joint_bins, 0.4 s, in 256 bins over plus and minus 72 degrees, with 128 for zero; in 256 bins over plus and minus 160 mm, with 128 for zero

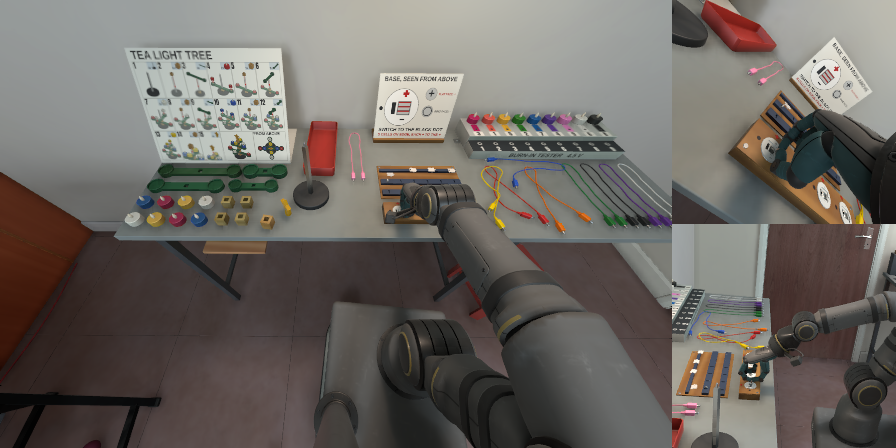R joints -6 -33 -2 143 -5 26 5, 376 27 27, 11 0 -99, 99 4 11, 0, tips 15 33 90, 16 44 91, 5 38 53. Torso joints 240. Base. Camera 10 165 478, 56 5 -83, 9 -100 0

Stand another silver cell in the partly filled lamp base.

129 130 129 129 128 126 129 0 128 128 128 128 128 128 128 128 128 128 128 128 128
